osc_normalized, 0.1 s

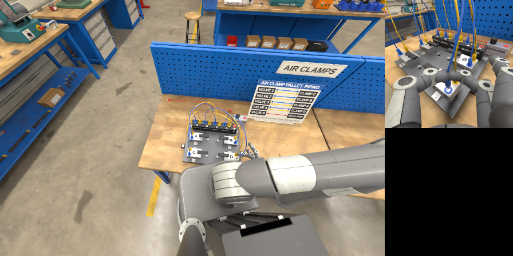R 226 -180 122, 89 36 -29, 34 -93 -11, 0, tips 0 -11 157, 30 94 176, 0 5 160, -30 94 177. Base. Camera 6 143 890, 51 -10 -85, -19 -98 0

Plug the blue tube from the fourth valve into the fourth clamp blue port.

[-0.004, -0.001, -0.022, 0.000, 0.000, 0.000, 1.00, 0.000, 0.000, 0.000, 0.000, 0.000, 0.000, 0.000, 0.000, 0.000, 0.000, 0.000, 0.000, 0.000, 0.000, 0.000]
